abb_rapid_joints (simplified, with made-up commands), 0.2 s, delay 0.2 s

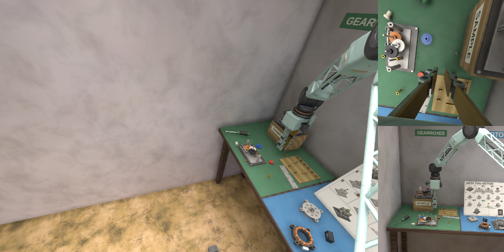R joints -6 50 86 1 44 -41, 906 92 917, -2 1 -100, 72 -69 -2, 21. Torso joints 158. Camera 53 255 1598, 66 41 -63, 53 -85 0
MoveAbsJ [-5.8,50.4,86.2,1.0,44.3,-41.0], v10, fine, tool0;
g_MoveTo 21.4;
Set_torso [157.7];

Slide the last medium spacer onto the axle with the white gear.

MoveAbsJ [-3.0,54.1,83.3,0.0,42.6,-43.1], v150, fine, tool0;
g_MoveTo 22.0;
